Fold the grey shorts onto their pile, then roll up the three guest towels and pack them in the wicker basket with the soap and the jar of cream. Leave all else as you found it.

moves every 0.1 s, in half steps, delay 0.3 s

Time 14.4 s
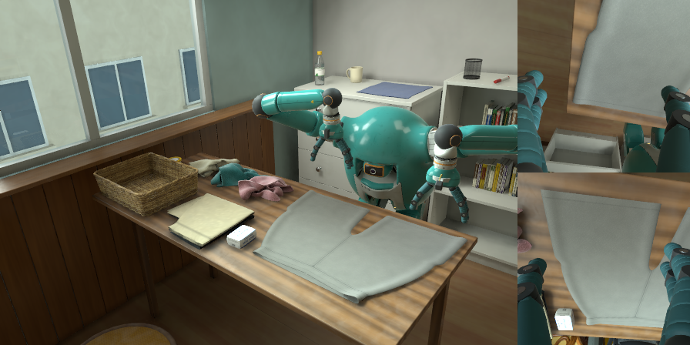C523 R557644612500600501583500445126t500425646i512574647m488574647e498600654 L624654528500600500417500556126t500575645i512426647m488426647e695609548

hold
R489496502500504500500
R474490508497508499500
R453482512497514499500
R433476518494518499500
R422472520494522499500
R422470523494524499500
R423470522496524501500
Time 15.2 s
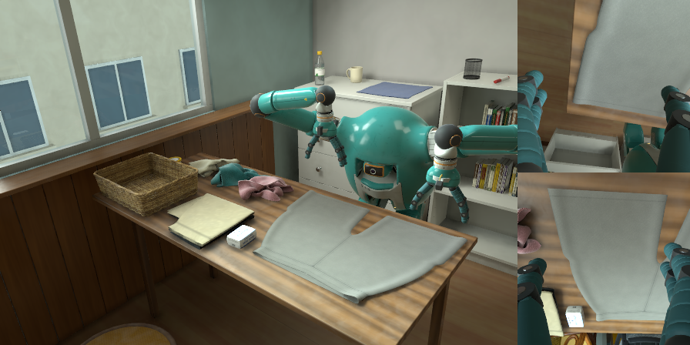C523 R548640614501600498578498437126t500425646i512574647m488574647e494601664 L624654527500600500417500556126t500575645i512426647m488426647e695609548

R422470520496524501500e492504568
R421470521494524499500
R421470521494522499500
R433476518496520501500
R448480512498516501500
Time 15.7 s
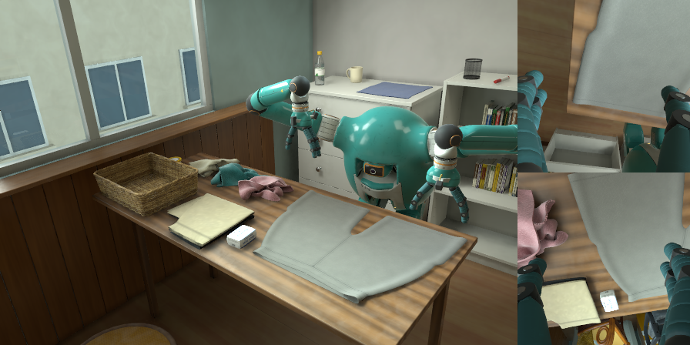C523 R527632620501600493562493422126t500425646i512574647m488574647e491603683 L624654527500600500417500556126t500575645i512426647m488426647e695609548

R469488508498510501500
R488496503
hold
hold
hold
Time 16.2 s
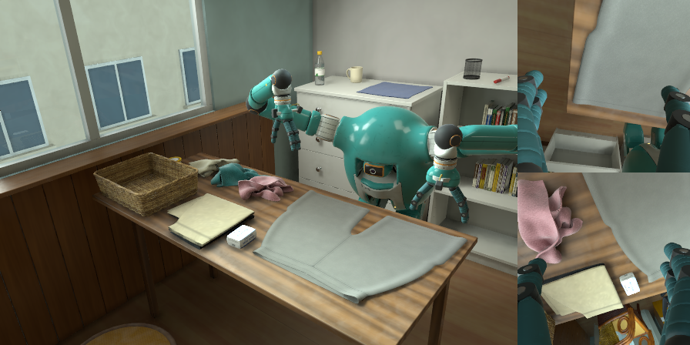C523 R515628623500599490552491415126t500425646i512574647m488574647e490605690 L624654528500600500417500556126t500575645i512426647m488426647e695609548

R498498501
R487498513497506499500
R470498527494514499500
R452498543490524499500
R441496556488530500500
R435496562487532499500
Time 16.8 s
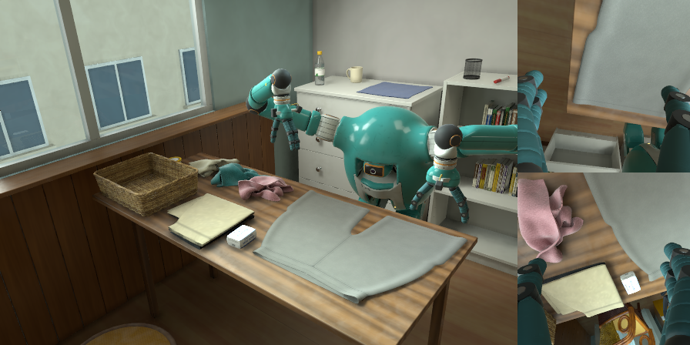C523 R513628625500599489549490413126t500425646i512574647m488574647e491606694 L624654527500600500417500556126t500575645i512426647m488426647e695609548

R434496563489532498500
R432496561489532498500
R434496560488532500500
R434494560488532500500e524524558
R436494559488532500500e522524548
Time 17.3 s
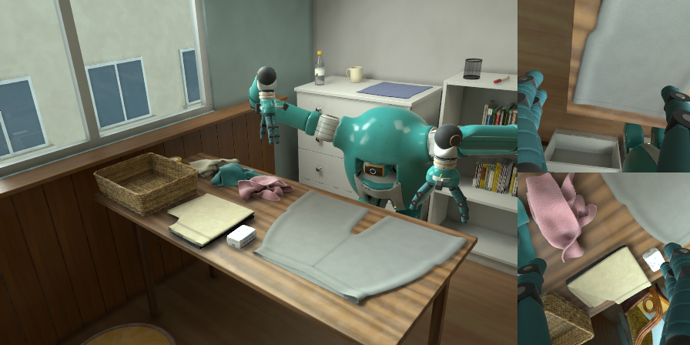C523 R497627640497598478524480405126t500425646i512574647m488574647e495613716 L624654528500600500417500556126t500575645i512426647m488426647e695609548

R448498548490526499500
R465498535494518499500
R480498518497510499500
hold
hold
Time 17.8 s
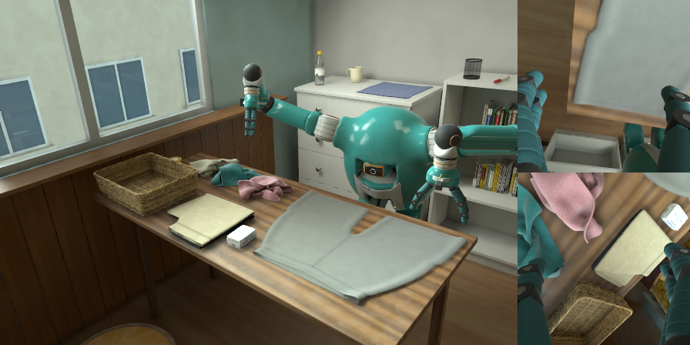C523 R481626654490595470498470405126t500425646i512574647m488574647e501618728 L624654528500600500417500556126t500575645i512426647m488426647e695609548

hold
B501500504
B505502516
B511504532
B517507547
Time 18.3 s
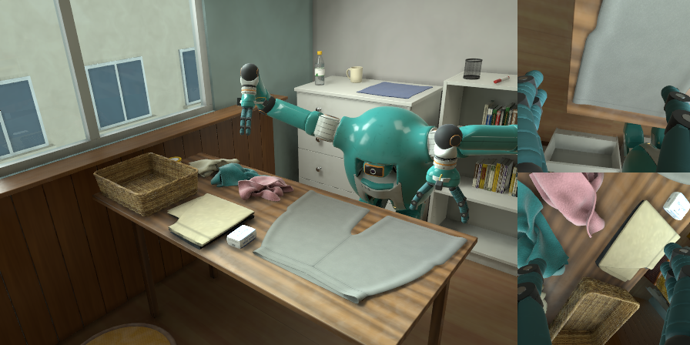C523 R480625655490595470495469405126t500425646i512574647m488574647e501618728 L624654528500600500417500556126t500575645i512426647m488426647e695609548

B521509559
B522509566
B522509568
B522509566
B520508558
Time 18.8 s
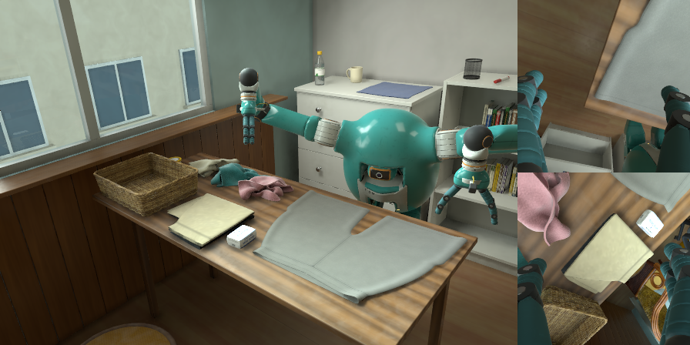C523 R483625619495595468512469406126t500425646i512574647m488574647e492618695 L648654519500600500408500540126t500575645i512426647m488426647e715609552

B515506545
B510504530
B504502514
hold
R499500503
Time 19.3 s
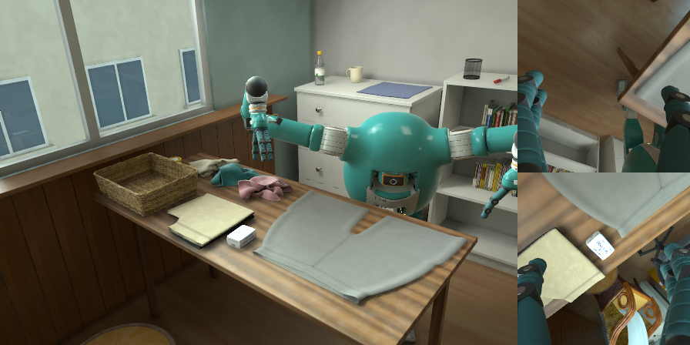C523 R494625582501595468530469410126t500425646i512574647m488574647e488618658 L675654516500600500402500521126t500575645i512426647m488426647e734609561

hold
hold
hold
hold
hold
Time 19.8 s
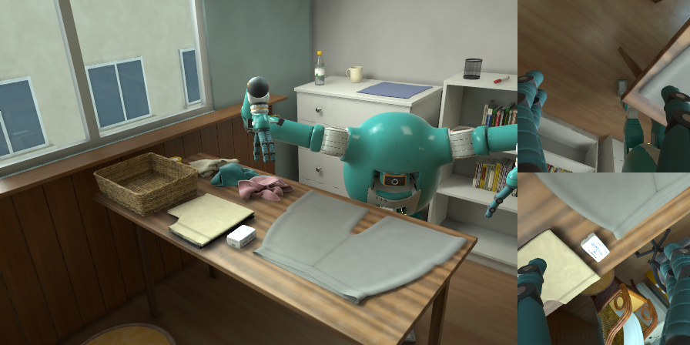C523 R495625582502595468531469410126t500425646i512574647m488574647e488618658 L676654517500600500402500521126t500575645i512426647m488426647e735609562

R508504483502498499500t500507500i500493500m500493500 L495502503500502500500t500492500i500508500m500508500
R519506464503494501500t500512500i500488500m500488500 L488506508500506500500t500488500i500512500m500512500
R531512441506490501500t500511500i500489500m500489500 L480508513500508500500t500489500i500511500m500511500
R538516427507486500500t500509499i500490499m500490499 L476510518500510500500t500491500i500511500m500511500
R542518422507486500500t500507500i500489500m500489500 L474510519500512500500t500493500i500511500m500511500
R544520421507486500500t500506500i500489500m500489500 L474510519500512500500t500494500i500511500m500511500
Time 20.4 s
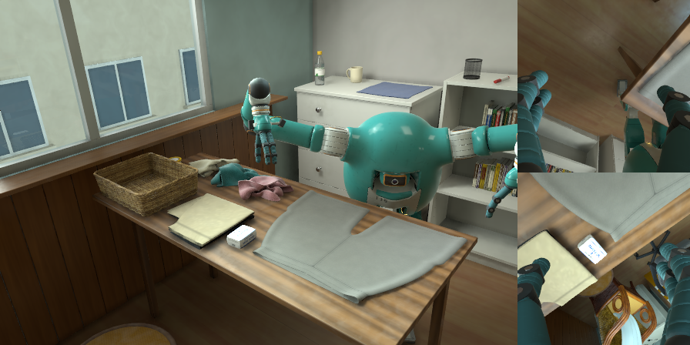C523 R497626577502595469533470411113t500434646i512564647m488564647e487616651 L675655518500600500403500524113t500566646i512436647m488436647e734609561

R542522422507486500500t500506500i500488500m500488500 L474510519501512502500t500494500i500511500m500511500
R543522424506486501500t500507500i500489500m500489500 L474512519501512502500t500494500i500511500m500511500
R544524425506486501500t500507500i500489500m500489500 L474512519500512500500t500493500i500511500m500511500
R544526425507486500500t500508500i500489500m500489500 L474510519500512500500t500492500i500511500m500511500
R543526427507486500500t500509500i500495500m500495500e522492421 L474510519500512500500t500491500i500505500m500505500
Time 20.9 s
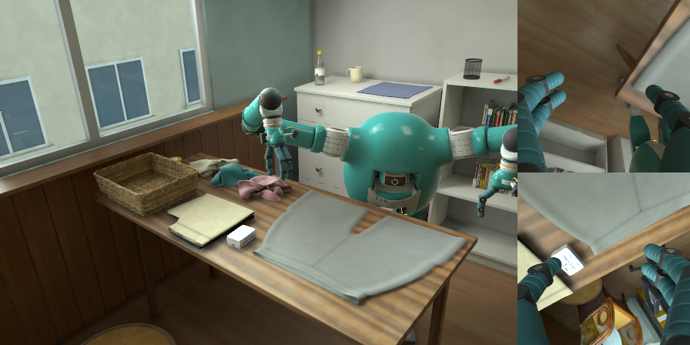C523 R509632556506597477545477414086t500445646i512548647m488548647e488611629 L668657523500600500406500534087t500555646i512452647m488452647e733609559

R545526427506484501500t500509500i500496500m500496500e527490425 L473512520501512502500t500491500i500505500m500505500
R547526429506484501500t500509500 L473510520501512502500t500491500
R545528430506486501500t500501500i500496500m500496500 L474510519500512500500t500502500
R545530430507488503500t500512498i500488498m500488498 L473510518500512500500t500493499i500508499m500508499
R546532432505490504500t500503500i500498500m500498500 L474512519500512500500t500496500i500500499m500500499e487492492
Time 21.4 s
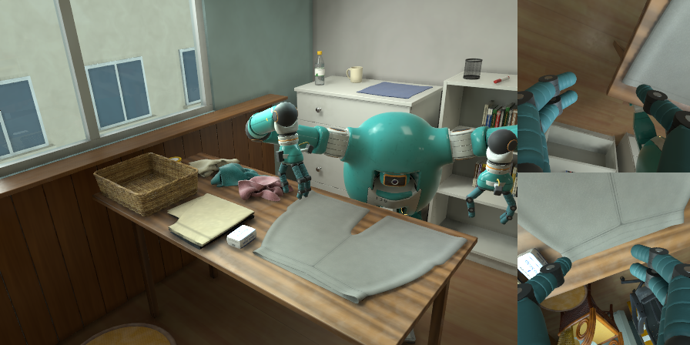C523 R520639536508599485557483420063t500457646i512537647m488537647e494609608 L661660528500600500410500545063t500543646i512463647m488463647e730609557

R549534432505492504500t500514498i500493499m500493499 L474510519500512500500t500492499i500505499m500505499
R547534433503494505500t500498501i500506501m500506501 L474510519500512500500t500499500i500497500m500497500
R547536433503494505500t500497500 L474512519501512502500
R547540433503492505500 L474512519501512502500
R548542435506492506500 L474510519500512500500
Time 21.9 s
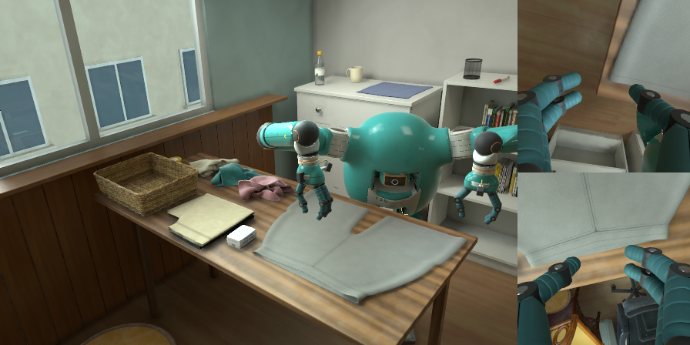C523 R533647517507599492565490425044t500469645i512530646m488530646e506611587 L654663534500600499416501555051t500536646i512468646m488468646e725608554

R549542437504492507500 L474510519500512500500
R550542438503492505500 L474510519500512500500
R547544440503494505500 L474510519500512500500
R537536451503496505500 L478508514501510502500
R527526465502496503500 L485506510501506502500
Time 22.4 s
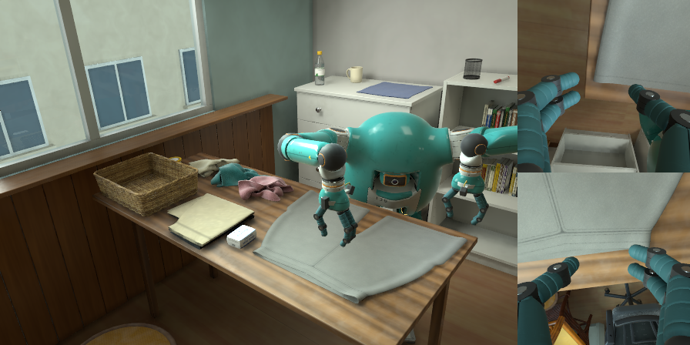C523 R545658500503600498571496429055t500463645i512536647m488536647e525616569 L647666539500600500423500564055t500537646i512465646m488465646e721608550

R515512483 L493504507
R506504494
hold
hold
R502510492 L506508498
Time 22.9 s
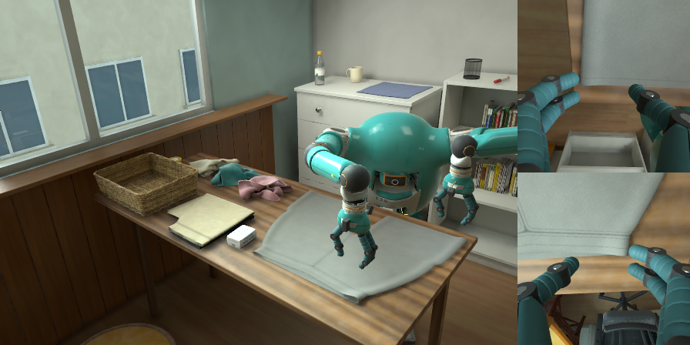C523 R553665490500600500573500431055t500463645i512536647m488536647e539619562 L643668542500600500427500568055t500537646i512465646m488465646e718608548

R505522482 L512518497500502500500
R508534476 L516530495
R509544473 L517538493
R508550476 L516542495e512512504
R507550481 L512542497
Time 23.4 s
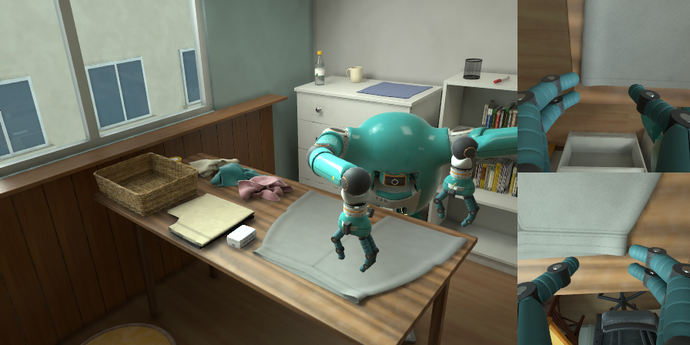C523 R553668487500600500573500432055t500463645i512536647m488536647e544622560 L644671542500600500427500569055t500537646i512465646m488465646e720610549

R502550489 L507542500
R501550494 L503544501
R499542498 L500536500
R499532498 L498526501
R500516500 L500514500
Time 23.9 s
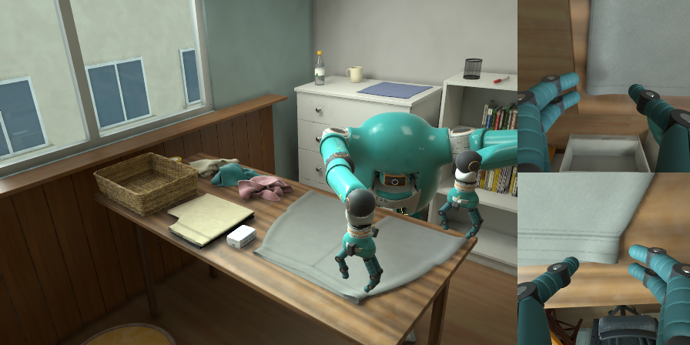C523 R555681483500600500573500432055t500463645i512536647m488536647e555630557 L647682541500600500427500569055t500537646i512465646m488465646e722615548

hold
hold
hold
R499500498 L500500500
R500504500 L500502500
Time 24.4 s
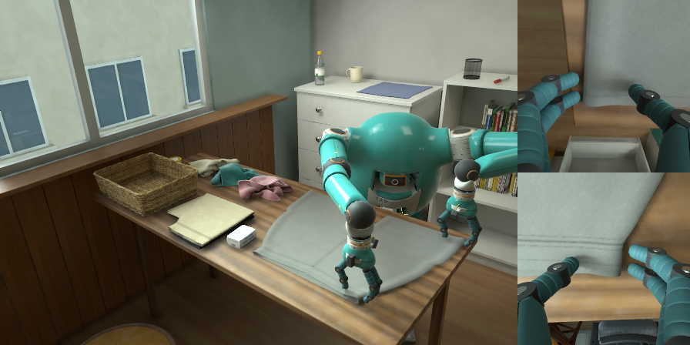C523 R555687483500600500573500431055t500463645i512536647m488536647e552632557 L647687541500600500427500569055t500537646i512465646m488465646e721616548

R502506499 L500506500
R500506500 L500506500
R500504500 L500506500
R500506500
R500506500 L498504501
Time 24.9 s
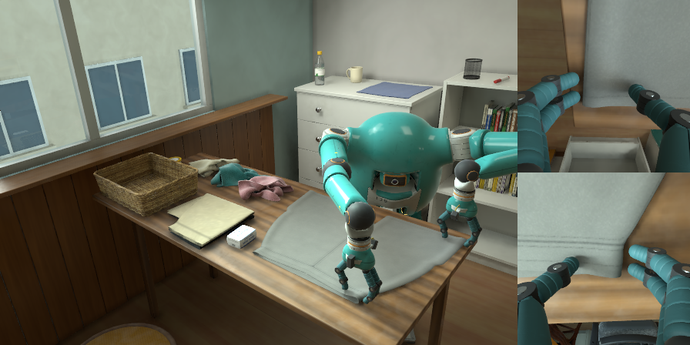C523 R555688482500600500573500431055t500463645i512536647m488536647e553632557 L647688541500600500427500569055t500537646i512465646m488465646e721617547

R500506500 L500506500
R500506500 L501506502
R500506500 L501506502
R500506500
hold
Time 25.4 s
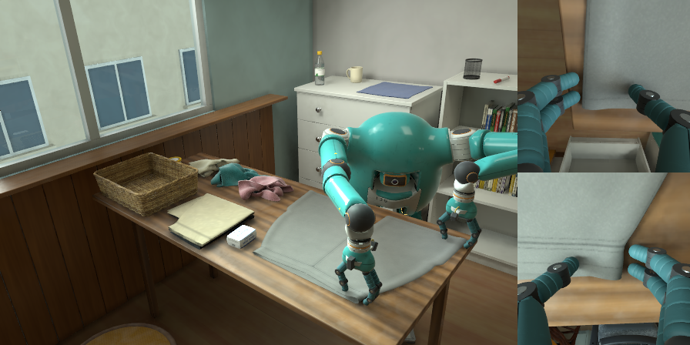C523 R555689482500600500573500431055t500463645i512536647m488536647e552633557 L647689541500600500427500569054t500537646i512465646m488465646e721617547

L500506500501500497500m500499500
Rt500499501
hold
Rt500505501i500495500m500495500 Lt500495500i500505500m500504500
R498504501t500505500 L499504503
R497504502500500500500t500505500i500495500m500495500 L498504504m500505500
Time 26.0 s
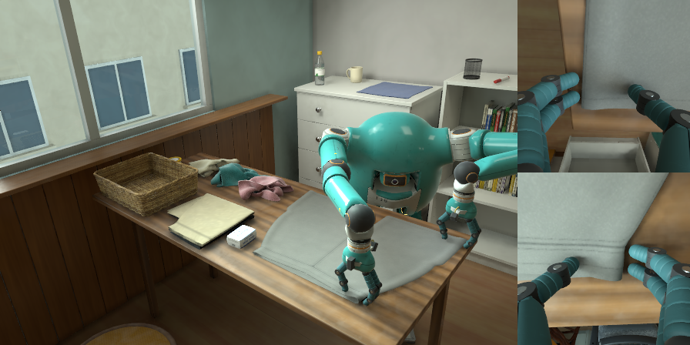C523 R555689482500600500573500431055t500463645i512536647m488536647e552633557 L647689541500600500427500569054t500536645i512465646m488464646e721617547

R495506503t500506500i500494500m500494500 L498506504t500495500i500505500m500505500
R497506502i500494500m500494500 L498506504t500495500i500505500m500505500
R497506502t500505500i500494500m500494500 L498504504m500505500
R497506502t500506500i500494500m500494500 L498506504t500495500i500504500m500504500
R495506503i500494500m500494500 L498506504i500504500m500504500
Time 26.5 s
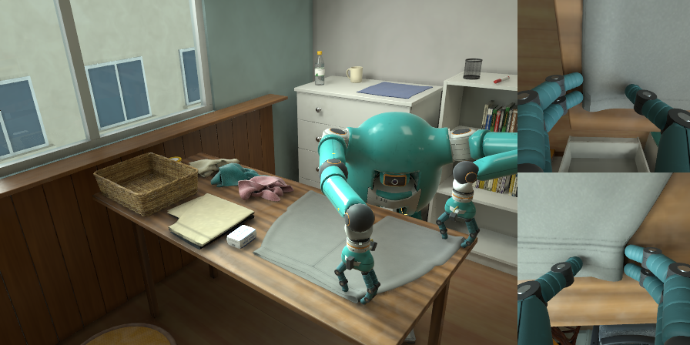C523 R554689483500600500573500431044t500469646i512530647m488529647e549633558 L646689541500600500427500569044t500532645i512471646m488470646e720617547

R495506503t500506500i500494500m500494500 L498506504t500496500i500504500m500504500
R497506502t500506500i500494500m500494500 L498506504t500496500i500504500m500504500
R497506502t500506500i500494500m500494500 L498504504t500496500i500504500m500504500
R497506502t500506500i500493500m500494500 L498506504t500496500i500504500m500504500
R497508502t500506499i500493499m500494499 L497506502t500496500i500504500m500504500
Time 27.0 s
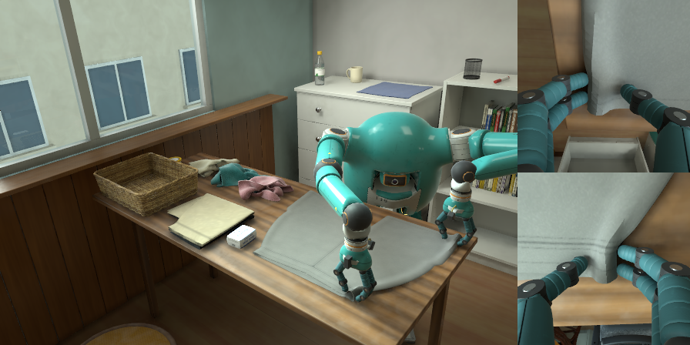C523 R553689484500600500573500431030t500474646i512522647m488521647e545633559 L645689543500600500427500569033t500526645i512477646m488476646e719617546

R497506502t500506499i500493499m500494499 L498504504i500504500m500504500
R497506502t500501500i500493500m500494500 L498506504t500497501i500504500m500504500
R497506502i500494500m500495500 L498506504t500497501i500504500m500504500
R497506502i500494500m500495500 L498506504t500497501i500505500m500504500
R494506502i500493499m500494499 L498506504t500496500i500505500m500504500
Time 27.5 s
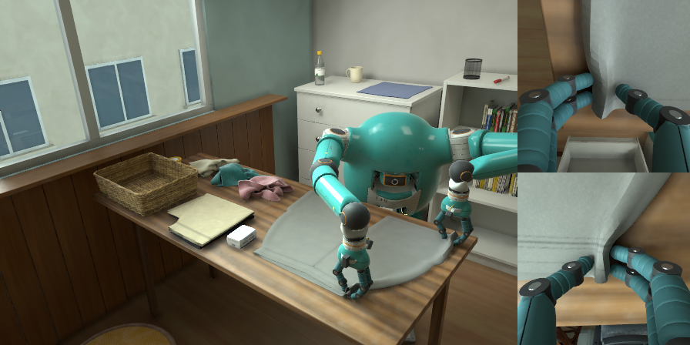C523 R552689485500600500573500431015t500481645i512514647m488513647e542633559 L644689544500600500427500569022t500521645i512482646m488482646e718617545

R492508503i500493499 L498506504t500496500i500505500m500504500
R493506504i500494499m500495500 L498506504t500496500i500505500m500505500
R495506503i500494499m500495500 L498504504i500506500m500505500
Rm500495500 Lt500497501i500506500m500505500
R496508501t500506499i500494498m500495498 Lt500497501i500506500m500506500
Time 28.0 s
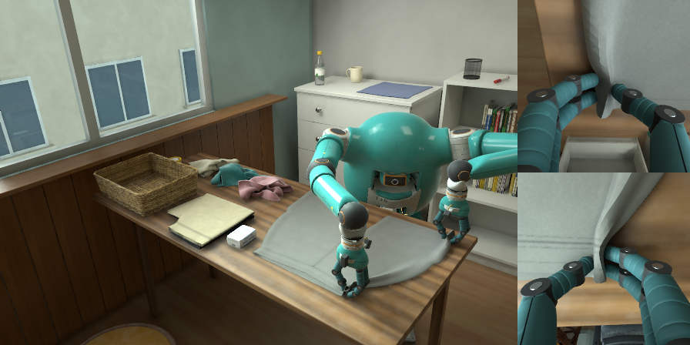C523 R551689486500600500573500432007t500482645i512506647m488506646e540633560 L643689545500600500427500569011t500516645i512487647m488487647e717617545

Rt500519492i500485492m500486492 Lt500501500i500507499m500506499
Rt500530484i500476486m500478486 Li500508499m500507499
Rt500532481i500474483m500476484 L502508499i500509499m500507499
Rt500532482i500474484m500476485 Li500507499m500507499
Lt500495499i500507497m500506498
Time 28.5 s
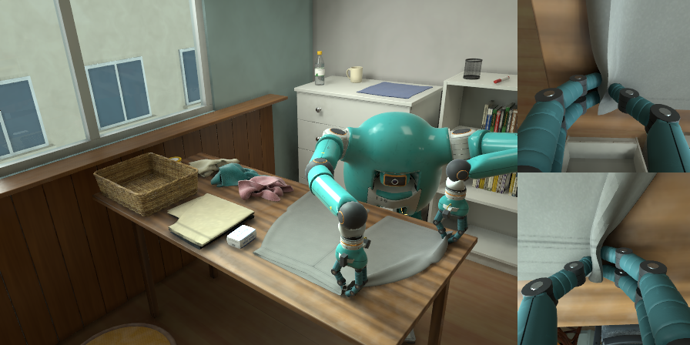C523 R550690487500600500573500432002t500483645i512503647m488502646e539633560 L643688545500600500427500569005t500514645i512492648m488491648e717617545

Lt500481492i500516491m500514492
Lt500470484i500524485m500522486
Lt500467480i500527482m500525484
Lt500468481i500527483m500524485
hold
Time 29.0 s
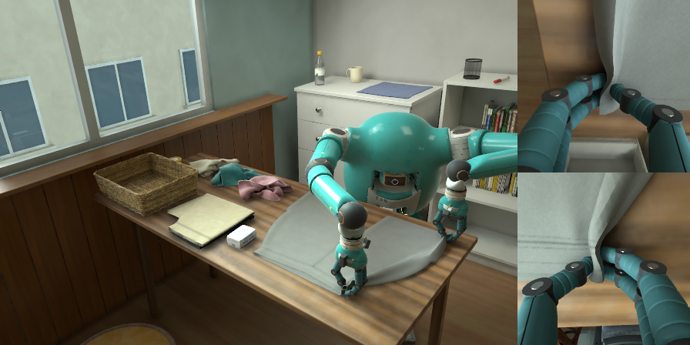C523 R550690487500600500573500431001t500484644i512503646m488502646e539633560 L643689545500600500427500569000t500514645i512497647m488497646e717617545

hold
R497500499 L498492504
R496494501499500498500 L493476507
R494484502496500498500 L486456512
R493476504496500498500 L482442517
R493470504498500497500 L477438520
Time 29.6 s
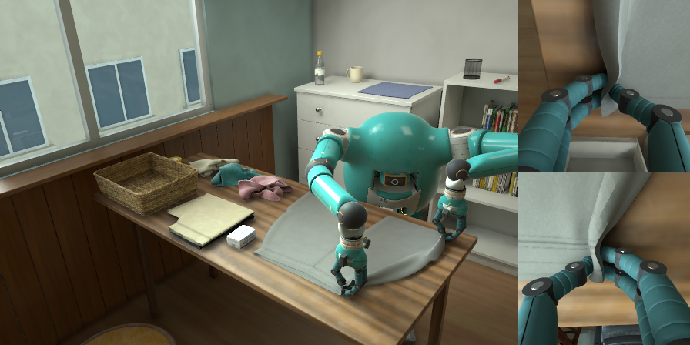C523 R550689487500600500573500431001t500484644i512502646m488502646e538633560 L642686546500600500427500569000t500513644i512497647m488498646e716616545

R493472504497500495500 L475440521
R493472504 L474444522e476466499
R492474505497500495500 L470448524e471464500
R494474506497500495500 L469450525
R491474508495500496500t500531482 L467452529
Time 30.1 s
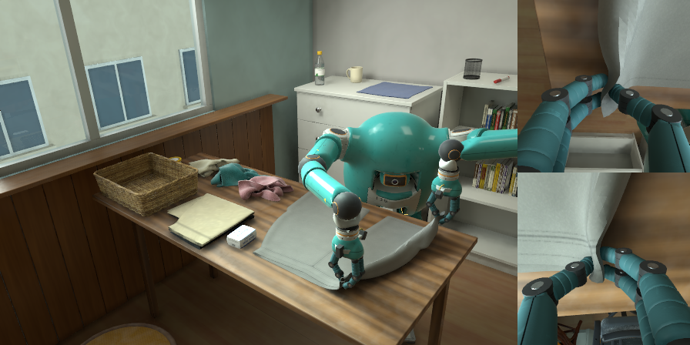C523 R548682488503600497573495431001t500484644i512502646m488502646e533629563 L636671551500600500427500569000t500513644i512497647m488498646e711608544

R491472508495500496500 L465452530
R489476509496500493500 L462454532
R489476509496500493500 L461456535
R488476510497500495500 L459458536
R488476510495498496500 L456460539e449462507
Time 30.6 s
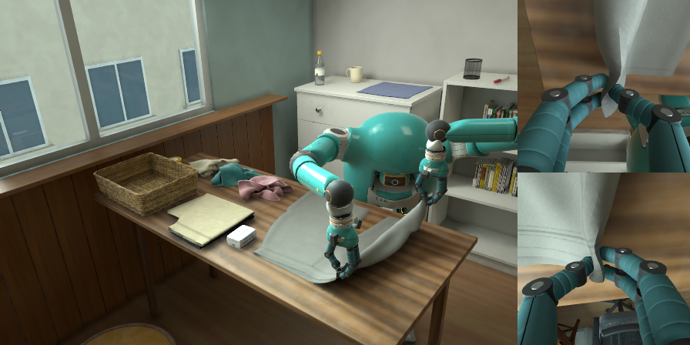C523 R547675490508599492572489432001t500484644i512502646m488502646e526627566 L627658559500600500427500569000t500513644i512497647m488498646e701600544

R488478510495500496500 L456464539
R489482509497500495500 L463472531
R493488507 L472480523
R495494503499500498500 L486490512
hold
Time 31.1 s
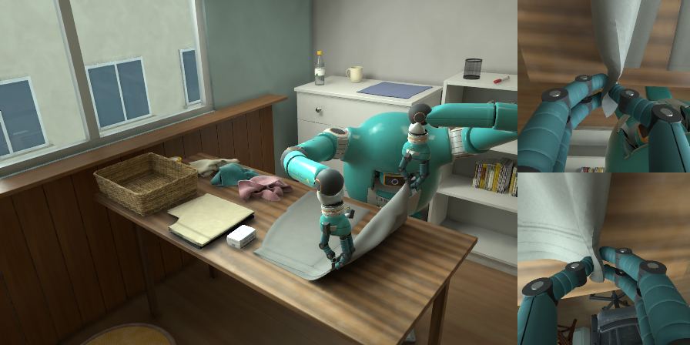C523 R544669493512599488572483432001t500484644i512502646m488502646e519625571 L616648569501600500428501569000t500513644i512497647m488498646e688592546

L500500500
L500500500
hold
hold
hold
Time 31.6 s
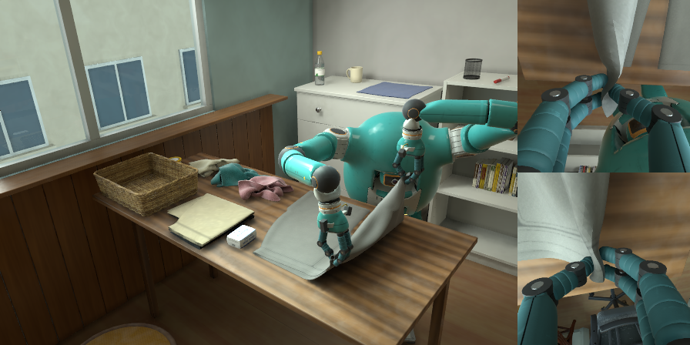C523 R543668493513598488572482432001t500484644i512502646m488502646e518625571 L615646571500600500427500569000t500513644i512497647m488498646e685591546

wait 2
B498497500
B495492500
B492486500
R497498502 B488481500
B485476500
B483472500
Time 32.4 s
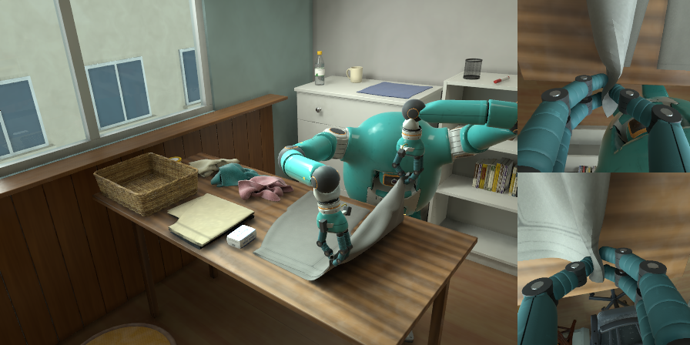C523 R541668495513598488572483432001t500484644i512502646m488502646e516625574 L613646572500600500427500569000t500513644i512497647m488498646e683591548

B481469500
B480467500
B479465501
B478463501
B478463500
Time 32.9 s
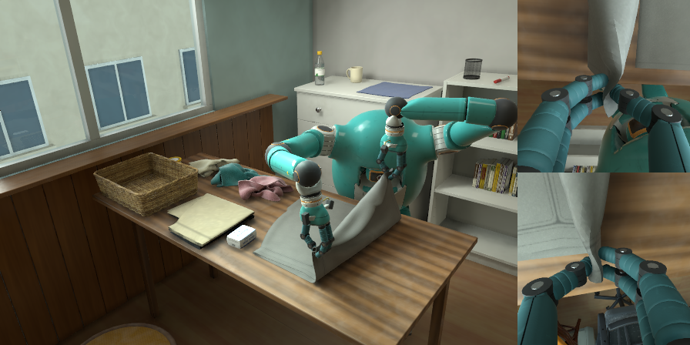C523 R529668506513598488572482432001t500484644i512502646m488502646e503625586 L600646584500600500427500569000t500513644i512497647m488498646e670591561

B478465500
B479467500
B481470500
B484473500
B487477501
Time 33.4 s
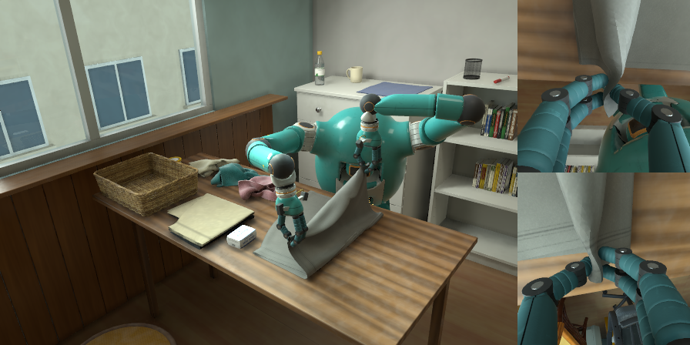C523 R512668522513598488572482433001t500484644i512502646m488502646e486625601 L584646600500600500427500569000t500513644i512497647m488498646e653591576

B489482501
B492488500
B496493500
hold
hold
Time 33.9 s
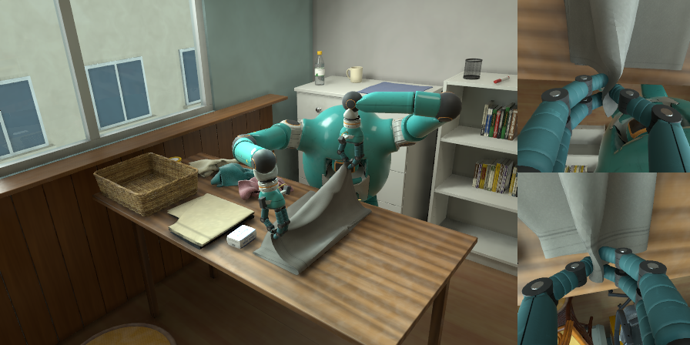C523 R502668532513598488572482433001t500484644i512502646m488502646e477625610 L573646610501600500427500569000t500513644i512497647m488498646e644591585

hold
hold
hold
hold
hold
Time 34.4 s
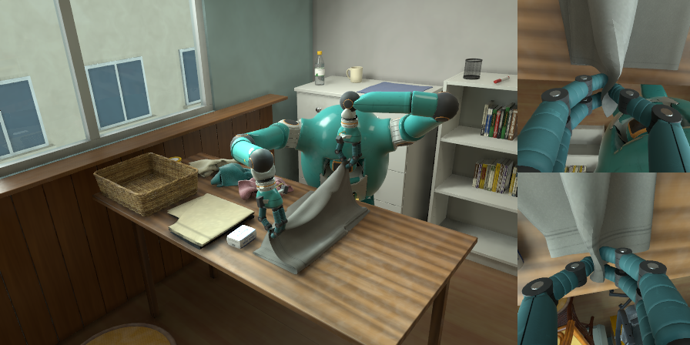C523 R501668532513598488572482433001t500484644i512502646m488502646e477625611 L573646610500600500427500569000t500513644i512497647m488498646e643591586

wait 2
R497502502499500498500 L489506509499500498500
R496506505498500497500 L479512519498500497500
R491512508494500494500 L465520530495500496500e441506493
R489514509493500493500 L458526537494500494500e423512493
R489516509493500493500 L457532540494500494500
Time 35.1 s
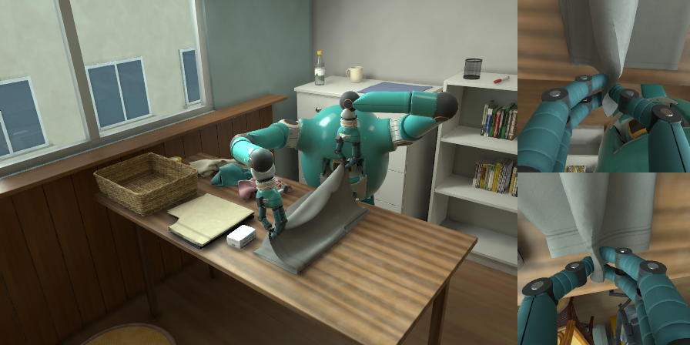C523 R501668533514598487572481433001t500484644i512502646m488502646e475625611 L571647612501600500427501569000t500513644i512497647m488498646e640590586

R489516509493500493500 L458534537494500494500
R489516509495500492500 L462538537494500494500
R491516508495500492500 L463540534494500494500
R493516507493500493500 L465542530493500493500e426522508
R491518508493500493500 L467542529493500493500e426530508
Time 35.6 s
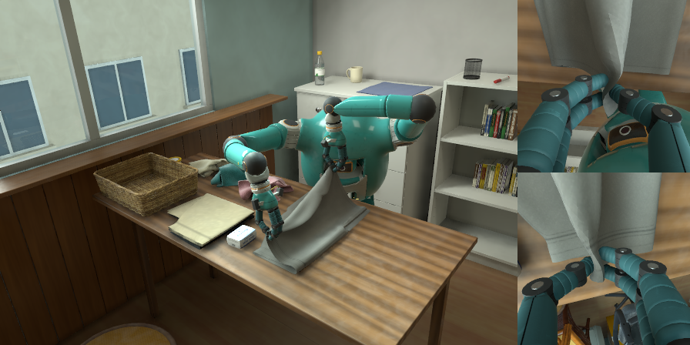C523 R499672535520596481570473434001t500484644i512502646m488502646e467629617 L561655621507600494428509568000t500513644i512497647m488498646e619592587

R492518505493500493500 L469546530493500493500
R492518505493500493500 L472550526493500493500
R493518507493500493500 L473554525493500493500
R494518506496500493500 L477554523493500493500
R495516503496500493500 L480546518494500494500
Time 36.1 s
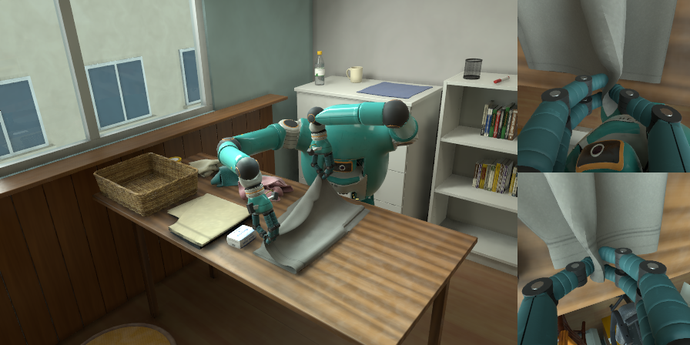C523 R497677537526593475568464436001t500485644i512502646m488502646e461632623 L552667630514598487428519567000t500513644i512497647m488498646e600597591

R497510502 L486534512496500498500
R498504501 L494518506
R500502500 L499506503500500500500
hold
hold
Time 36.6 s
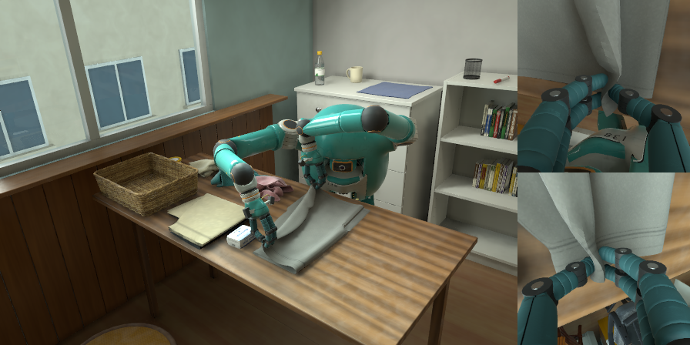C523 R496681538530591471566458438000t500485644i512502646m488502646e458634626 L547679634519597482430526566000t500513644i512497647m488498646e589602596

hold
R507494496 L509488492
R512486490499500498500 L521474481
R520478482 L533460471501500502500
R523474480t500530483 L541452464
R526470478 L545448459503500501500
